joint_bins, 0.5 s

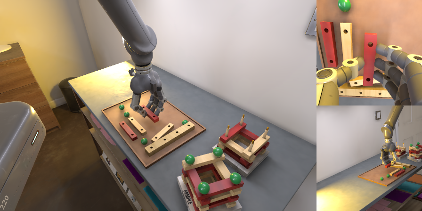R joints -55 45 -9 106 5 34 4, 414 386 77, -1 0 -100, 91 41 -1, 17, tips 0 -21 176, 30 20 178, 0 19 178, -30 19 178. Torso joints 848. Base. Camera 366 -195 531, 12 79 -60, 98 -20 -6

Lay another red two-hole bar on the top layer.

165 115 126 113 107 174 84 4 128 128 128 128 128 128 128 128 128 128 128 128 128 128 128 128
